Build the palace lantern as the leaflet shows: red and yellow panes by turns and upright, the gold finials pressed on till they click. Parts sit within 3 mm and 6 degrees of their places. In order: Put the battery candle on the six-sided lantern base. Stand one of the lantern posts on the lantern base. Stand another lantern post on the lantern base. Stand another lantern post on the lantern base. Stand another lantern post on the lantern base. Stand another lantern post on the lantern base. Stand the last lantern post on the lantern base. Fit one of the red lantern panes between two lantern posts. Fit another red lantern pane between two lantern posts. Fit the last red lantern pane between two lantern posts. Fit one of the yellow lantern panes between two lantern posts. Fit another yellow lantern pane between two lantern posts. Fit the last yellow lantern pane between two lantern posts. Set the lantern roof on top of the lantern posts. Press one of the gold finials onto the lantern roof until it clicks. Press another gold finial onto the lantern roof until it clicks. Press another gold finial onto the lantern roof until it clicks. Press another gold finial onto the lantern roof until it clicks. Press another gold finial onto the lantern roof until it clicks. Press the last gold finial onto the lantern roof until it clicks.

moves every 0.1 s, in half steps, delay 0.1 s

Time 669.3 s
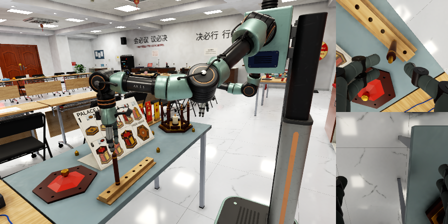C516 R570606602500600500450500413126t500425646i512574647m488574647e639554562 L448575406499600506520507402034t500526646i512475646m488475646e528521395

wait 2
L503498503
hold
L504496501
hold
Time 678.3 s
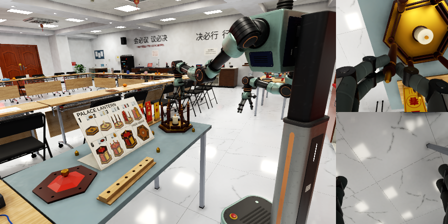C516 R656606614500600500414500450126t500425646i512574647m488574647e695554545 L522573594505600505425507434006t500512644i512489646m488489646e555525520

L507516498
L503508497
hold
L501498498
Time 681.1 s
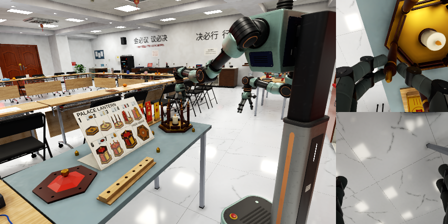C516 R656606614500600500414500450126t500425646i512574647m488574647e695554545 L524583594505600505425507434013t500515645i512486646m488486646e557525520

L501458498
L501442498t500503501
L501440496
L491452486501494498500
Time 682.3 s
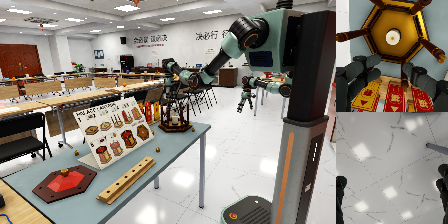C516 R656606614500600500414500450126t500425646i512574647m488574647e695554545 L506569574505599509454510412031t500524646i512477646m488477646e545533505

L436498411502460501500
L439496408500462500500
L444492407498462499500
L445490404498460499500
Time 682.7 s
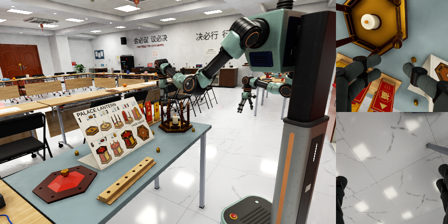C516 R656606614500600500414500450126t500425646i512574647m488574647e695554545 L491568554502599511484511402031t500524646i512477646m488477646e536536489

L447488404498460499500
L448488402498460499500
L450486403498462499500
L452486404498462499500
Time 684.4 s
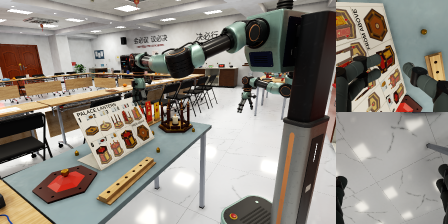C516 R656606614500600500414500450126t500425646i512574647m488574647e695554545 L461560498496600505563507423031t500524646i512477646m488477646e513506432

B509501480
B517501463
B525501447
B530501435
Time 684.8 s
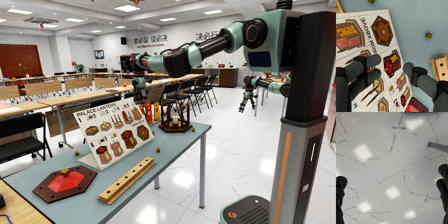C516 R661605615500600500411500454126t500425646i512574647m488574647e697554545 L461560508496600506559507420031t500524646i512477646m488477646e510506441

B532501431
B531501431
B528501438
B522501451
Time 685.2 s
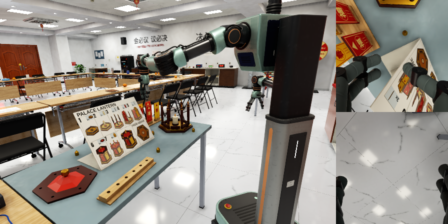C516 R678606621500600500405500469126t500425646i512574647m488574647e703554544 L463561549497600506545507411031t500524646i512477646m488477646e499506479

B515501465
B507500484
hold
hold
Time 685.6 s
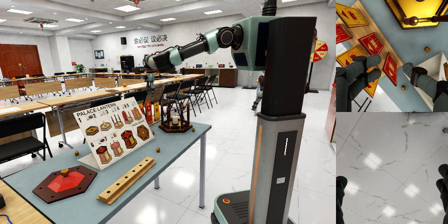C516 R692606622500600500402500482126t500425646i512574647m488574647e706554543 L470561579498600506533506406031t500524646i512477646m488477646e497505499

hold
hold
hold
hold
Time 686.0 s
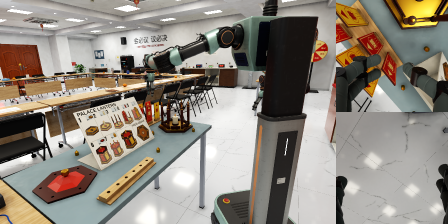C516 R692606621500600500402500482126t500425646i512574647m488574647e706554543 L470560578498600507533507406031t500524646i512477646m488477646e497506499

hold
hold
L493504495500492500500t500498500i500502501m500502501
L481514495500484500500t500493498i500504499m500504499
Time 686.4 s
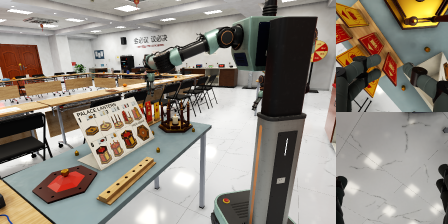C516 R692606622500600500402500482126t500425646i512574647m488574647e706554543 L470561579498600507533507406031t500524646i512477646m488477646e497506499

L469526492498474499500t500498499i500502500m500502500
L461532491498466499500t500491497i500506498m500506498
L459536490498462499500t500502501i500500501m500500501
L457534490500462500500
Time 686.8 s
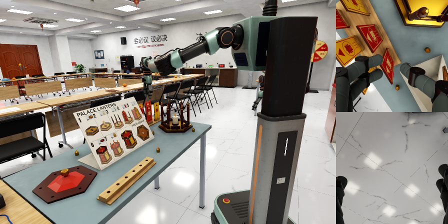C516 R692606622500600500402500482126t500425646i512574647m488574647e706554543 L464566577498600505549505413023t500520644i512480646m488480646e498510502

L459534488500464500500
L460534487500464500500
L462532487499464502500
L463530490499466502500
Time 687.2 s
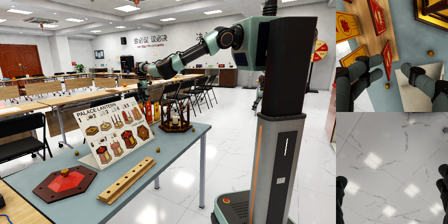C516 R692606622500600500402500482126t500425646i512574647m488574647e706554543 L455573575498600504570504429025t500522645i512479647m488479647e501515507

L473524492499472502500
L481516493499480502500
L491506495499490502500
hold
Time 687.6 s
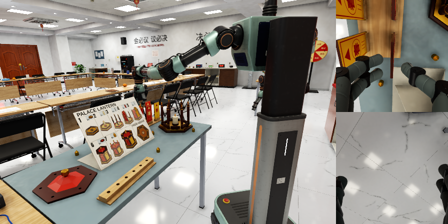C516 R692606622500600500402500482126t500425646i512574647m488574647e706554543 L448579574497600503583504444025t500522645i512479647m488479647e502517512

hold
hold
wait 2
L505496498
hold
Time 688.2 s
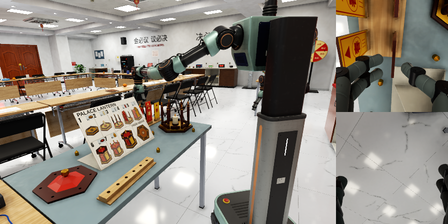C516 R692606622500600500402500482126t500425646i512574647m488574647e706554543 L448579573496600502584505445025t500522645i512479647m488479647e502517512

hold
hold
L503522499t500495500i500505500m500506500
L502548501
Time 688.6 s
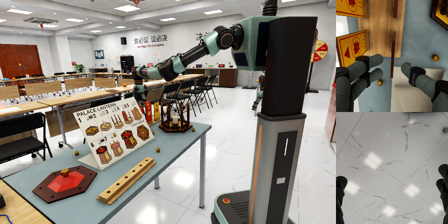C516 R692606622500600500402500482126t500425646i512574647m488574647e706554543 L448579573496600502584505445025t500522645i512479647m488479647e502517511

L504554501t500495500i500506500
L503542499t500496499i500504499m500503499
L503522497t500489496i500509497m500509497
Lt500499500i500501500m500501500
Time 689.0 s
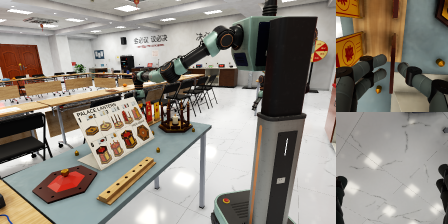C516 R692606622500600500402500482126t500425646i512574647m488574647e706554543 L448589574496600502584504445014t500516645i512485647m488485647e505520515

hold
hold
Lt500501501i500500501m500500501
L503500499t500496500i500505500m500505500
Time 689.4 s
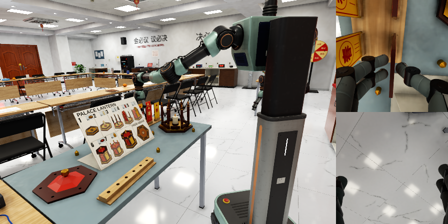C516 R692606622500600500402500482126t500425646i512574647m488574647e706554543 L448590574496600502584505445010t500514645i512487646m488487646e505521515

hold
L503500499t500495500i500506500m500506500
L501494498t500496500i500505500m500505500
L503478499t500501500i500501500m500503500
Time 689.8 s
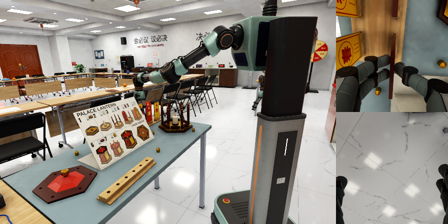C516 R692606622500600500402500482126t500425646i512574647m488574647e706554543 L448591574496600502584505445003t500511645i512491647m488491647e505521515

L505458498t500495498i500504498m500504498
L512446496498502499500t500489495i500508496m500507496
L524440494496504499500t500485493i500510495m500509495
L550432492493508497500
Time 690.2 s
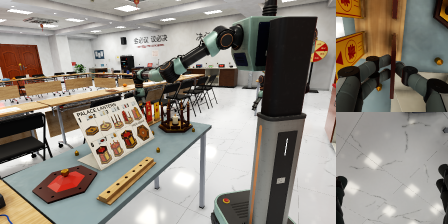C516 R692606622500600500402500482126t500425646i512574647m488574647e706554543 L449584574496600502583504445001t500511645i512492647m488493647e504519513

L578428487488512498500i500511495m500511495
L595428481484516498500
L599432478481516499500
L601434477481516499500
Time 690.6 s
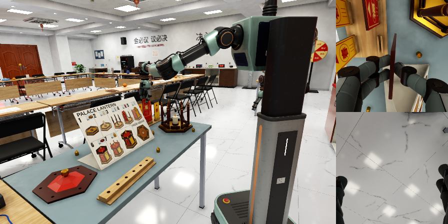C516 R692606622500600500402500482126t500425646i512574647m488574647e706554543 L462571572497600495579499438000t500510645i512493646m488493646e500514504

L602438482483514500500
L605446494492510499500
L609452508501508496500
L609454519510508495500
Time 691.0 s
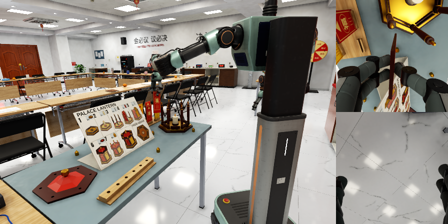C516 R692606622500600500402500482126t500425646i512574647m488574647e706554544 L483559569495599485572493431000t500510645i512493646m488493646e498509499

L607454522515506495500
L609450519518506492500
L606448509514504491500
L602444492510504491500
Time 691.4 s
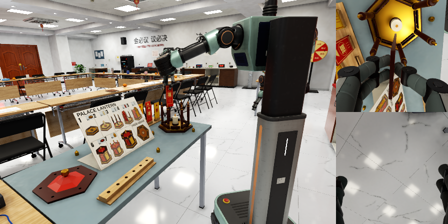C516 R692606622500600500402500482126t500425646i512574647m488574647e706554543 L502551573497600492569497428000t500510645i512493646m488493646e498508500

L599448478504504489500
L581470467500502489500
L565500465497498492500
L554540467496494499500
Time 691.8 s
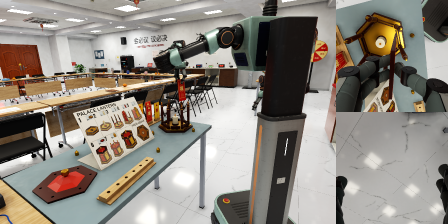C516 R692606622500600500402500482126t500425646i512574647m488574647e706554543 L524541571504600498566496425000t500510645i512493646m488493646e497505500

L547572469500490504500
L535598471503484508500
L524606473506480511500
L514610475509476510500
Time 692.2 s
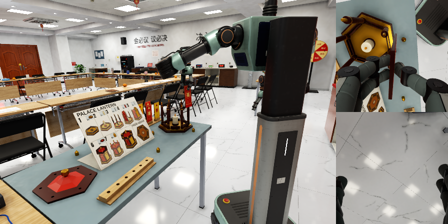C516 R692606622500600500402500482126t500425646i512574647m488574647e706554544 L533554565502600498571497430000t500510645i512493646m488493646e501515495

L504608478511474511500
L495588485509478510500
L492560493507484509500
L494530498
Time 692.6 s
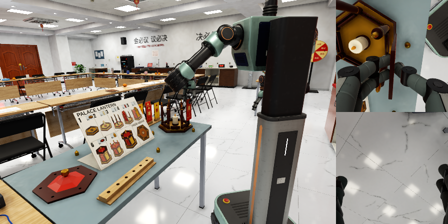C516 R692606622500600500402500482126t500425646i512574647m488574647e706554544 L535575561495600504582507443000t500510645i512493646m488493646e513530484

hold
hold
hold
hold
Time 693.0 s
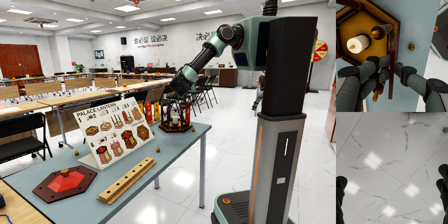C516 R692606622500600500402500482126t500425646i512574647m488574647e706554544 L534579561492600505584509446000t500510645i512493646m488493646e517533482

L490498505
L480500512499500497500
L477500515498500495500
L478502513
